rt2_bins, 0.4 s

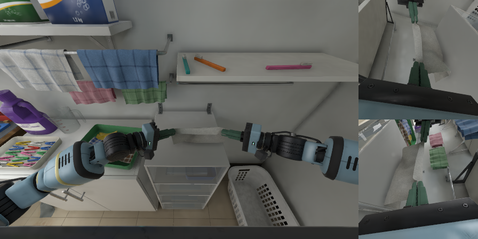R 482 -191 1015, 51 83 -25, 12 21 97, 2. L 482 31 1018, 51 -83 -24, -12 21 -97, 2. Base. Head 0 43. Camera 151 0 1398, 73 0 -68, 0 -100 0

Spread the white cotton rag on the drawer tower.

0 104 128 105 128 128 128 255 104 128 104 128 129 126 255 128 128 128 128 128
